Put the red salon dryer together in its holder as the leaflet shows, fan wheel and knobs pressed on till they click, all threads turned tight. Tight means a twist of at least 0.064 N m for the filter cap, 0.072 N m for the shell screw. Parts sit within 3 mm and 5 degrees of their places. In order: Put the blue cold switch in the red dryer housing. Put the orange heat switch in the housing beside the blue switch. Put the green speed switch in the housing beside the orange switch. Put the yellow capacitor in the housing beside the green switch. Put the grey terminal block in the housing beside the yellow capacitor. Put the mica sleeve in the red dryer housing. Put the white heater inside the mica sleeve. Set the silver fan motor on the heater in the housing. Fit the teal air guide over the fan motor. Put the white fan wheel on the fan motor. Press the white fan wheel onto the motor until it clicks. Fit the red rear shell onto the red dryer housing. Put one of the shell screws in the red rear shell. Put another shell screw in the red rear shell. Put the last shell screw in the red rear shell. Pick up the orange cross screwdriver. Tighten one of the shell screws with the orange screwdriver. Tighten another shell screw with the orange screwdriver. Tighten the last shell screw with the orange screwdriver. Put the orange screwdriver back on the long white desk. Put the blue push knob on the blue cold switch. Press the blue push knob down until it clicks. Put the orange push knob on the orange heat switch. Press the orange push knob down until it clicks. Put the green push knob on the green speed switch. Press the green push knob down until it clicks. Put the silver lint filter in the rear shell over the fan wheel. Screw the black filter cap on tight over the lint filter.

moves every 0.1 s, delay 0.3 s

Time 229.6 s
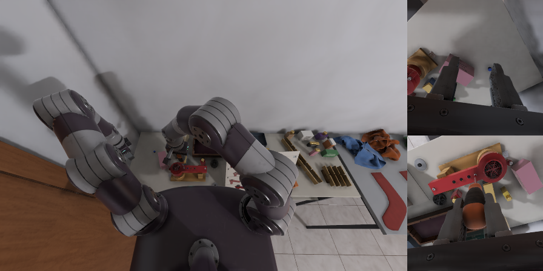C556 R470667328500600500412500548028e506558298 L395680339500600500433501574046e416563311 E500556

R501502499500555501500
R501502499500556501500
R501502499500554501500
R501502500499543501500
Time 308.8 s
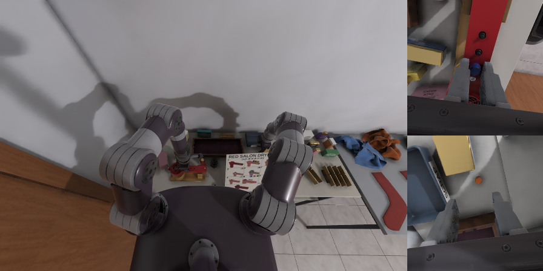C556 R597716367500600500489500401049e580602330 L474706329501600501498501400020e470580319 E500556

L500493499
L499495499
hold
hold
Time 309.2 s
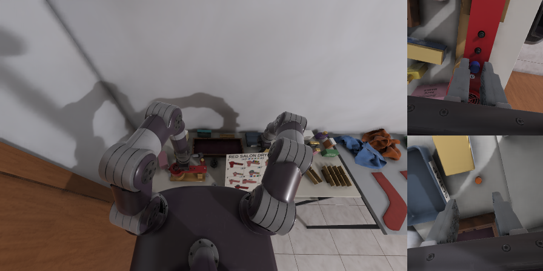C556 R597716367500600500489500401049e580602330 L475703329501600501498501400020e470578319 E500556

L499500499500500500480
hold
hold
hold
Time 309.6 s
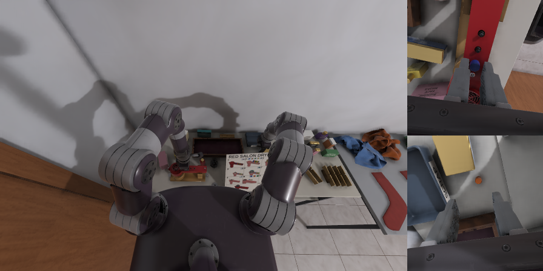C556 R597716367500600500489500401049e580602330 L474703329501600501498501400006e470577319 E500556

hold
L499502498
L499504499
L499506499
L499509500
L499511500
